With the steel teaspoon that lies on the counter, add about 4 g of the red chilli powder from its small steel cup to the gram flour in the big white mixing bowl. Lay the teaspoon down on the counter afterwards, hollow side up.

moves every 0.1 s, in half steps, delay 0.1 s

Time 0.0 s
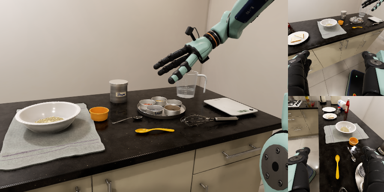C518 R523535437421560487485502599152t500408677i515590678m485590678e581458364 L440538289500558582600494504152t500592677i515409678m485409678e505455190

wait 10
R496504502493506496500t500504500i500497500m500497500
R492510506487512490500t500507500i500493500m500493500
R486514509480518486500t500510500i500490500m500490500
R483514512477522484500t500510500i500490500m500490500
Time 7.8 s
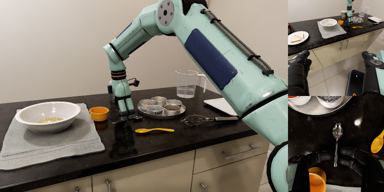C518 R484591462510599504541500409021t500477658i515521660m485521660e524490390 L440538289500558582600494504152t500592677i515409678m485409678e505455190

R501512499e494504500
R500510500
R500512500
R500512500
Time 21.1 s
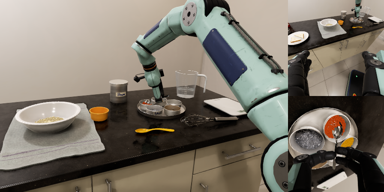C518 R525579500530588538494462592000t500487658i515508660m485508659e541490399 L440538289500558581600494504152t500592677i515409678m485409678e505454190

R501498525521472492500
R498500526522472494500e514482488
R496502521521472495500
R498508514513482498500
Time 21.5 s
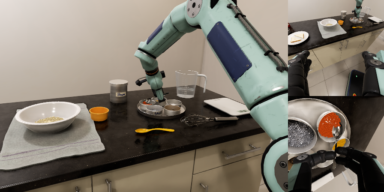C518 R525578507524577558471448581000t500487658i515508660m485508659e544484395 L440538289500558581600494504152t500592677i515409678m485409678e505455190

R499514504504492501500
R501514501
R503510500501500501500
R501504499
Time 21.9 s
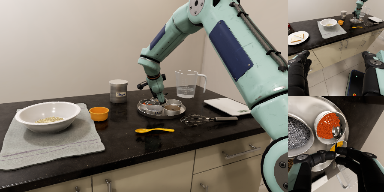C518 R524581508521575562467445577000t500487658i515508660m485508659e544484396 L440538289500558581600494504152t500592677i515409678m485409678e505455190

hold
hold
R500500500499500501500
hold
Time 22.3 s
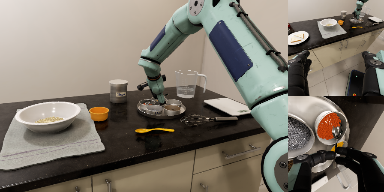C518 R524581508520575563467445577000t500487658i515508660m485508659e544484396 L440538289500558582600494504152t500592677i515409678m485409678e505455190

hold
hold
hold
hold
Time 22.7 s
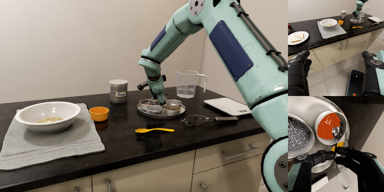C518 R524581508520576562467445577000t500487658i515508660m485508659e544484396 L440538289500558582600494504152t500592677i515409678m485409678e505455190

hold
hold
hold
hold
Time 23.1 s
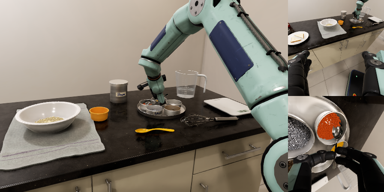C518 R524581508520576562467445577000t500487658i515508660m485508659e544484396 L440538289500558582600494504152t500592677i515409678m485409678e505455190

hold
hold
hold
hold
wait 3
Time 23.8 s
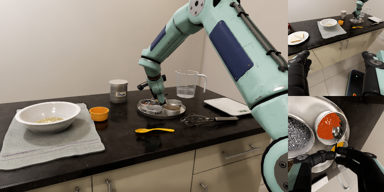C518 R524581508520576562467445577000t500487658i515508660m485508659e544484396 L440538289500558582600494504152t500592677i515409678m485409678e505455190

hold
hold
hold
R498498496
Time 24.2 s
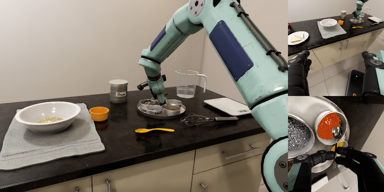C518 R524581508520576562467445577000t500487658i515508660m485508659e544484396 L440538289500558582600494504152t500592677i515409678m485409678e505455190

R495500490
R492500485
R494500480
R494500478
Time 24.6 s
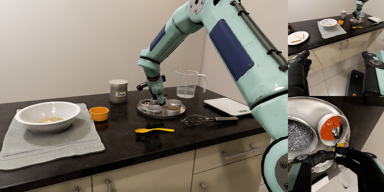C518 R523581506520576562467445577000t500487658i515508660m485508659e544484395 L440538289500558581600494504152t500592677i515409678m485409678e505455190

R496498475
R502500474497502500500
R505500477493504502500
R508500486486508503500
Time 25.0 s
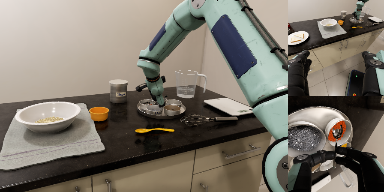C518 R523581501520576561468446578000t500487658i515508660m485508659e544481392 L440538289500558582600494504152t500592677i515409678m485409678e505455190

R510500490479512505500
R507500496472514504500
R504500501468514505500
R502502504465514505500
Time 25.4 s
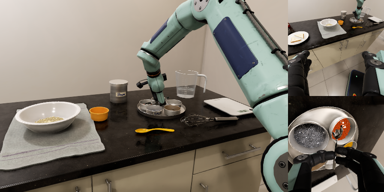C518 R525581499523587543478461589000t500487658i515508660m485508659e546485397 L440538289500558582600494504152t500592677i515409678m485409678e505455190

R503504503465516505500
R503502503466514507500
R504500504468512511500
R504496504471512516500
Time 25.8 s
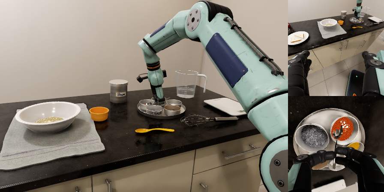C518 R525582499522595521488481597000t500487658i515508660m485508659e545494403 L440538289500558582600494504152t500592677i515409678m485409678e505455190

R504494504474510522500
R506492505480506528500
R506488508487502532500
R499478501492500526500
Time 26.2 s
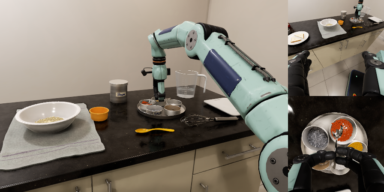C518 R526581499506600503495497600000t500487658i515508660m485508659e547507411 L440538289500558582600494504152t500592677i515409678m485409678e505455190

R483468492496498516500
R467460483497498509500
R460458479499496507500
R453456475497494506500
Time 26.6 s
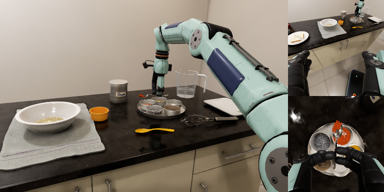C518 R521574497494600501494499600000t500487658i515508660m485508659e550507412 L440538289500558582600494504152t500592677i515409678m485409678e505455190

R441452469499492504500
R427458461500490503500
R417464454501490501500
R409476453501488501500
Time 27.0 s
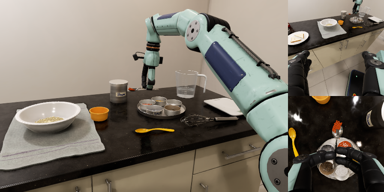C518 R507565490491600500488499599000t500487658i515508660m485508659e546502408 L440538289500558581600494504152t500592677i515409678m485409678e505455190

R405488452501488501500
R405496452503488500500
R407498451503486500500
R407498451501486501500
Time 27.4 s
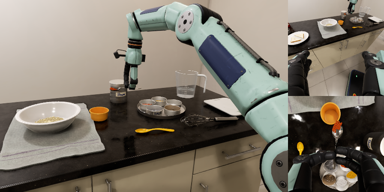C518 R487562480491600501479497598000t500487658i515508660m485508659e539497403 L440538290500558581600494504152t500592677i515409678m485409678e505455190

R405500452503488503500
R405500452504488501500
R407500451504488501500
R405500452504488501500
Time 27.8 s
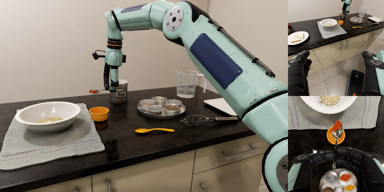C518 R467562470490600502470495595000t500487658i515508660m485508659e530496399 L440538289500558581600494504152t500592677i515409678m485409678e505455190

R405502452506486500500
R405506452514486497500
R405510452522486494500e452496463
R414510452525486494500
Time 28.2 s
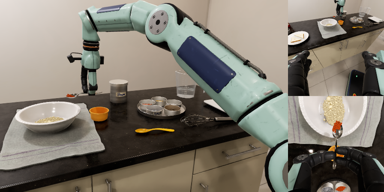C518 R447563460492599509460489591000t500487658i515508660m485508659e518498393 L440538290500558581600494504152t500592677i515409678m485409678e505455190

R422512457527486495500
R440510468523490496500
R458508477517492497500
R478504491
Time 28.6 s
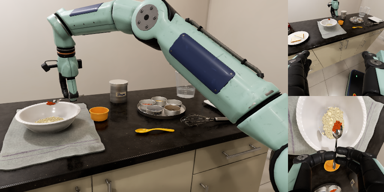C518 R432566452494597525452475584000t500487658i515508660m485508659e510496385 L440538289500558582600494504152t500592677i515409678m485409678e505455190

hold
hold
hold
hold
